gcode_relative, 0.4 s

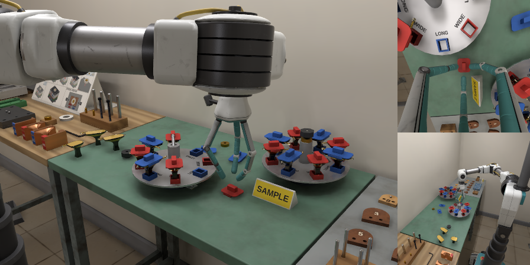R 494 -303 55, -1 0 -100, 86 -50 -1, 31, tips 0 -22 200, 19 11 200, -19 11 199. Base. Camera -134 -880 496, 63 69 -36, 73 -68 -3

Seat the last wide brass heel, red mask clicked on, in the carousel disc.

G91 G1 X0.0 Y-1.3 Z-5.7 A0.0 B0.0 C0.4 S31.5
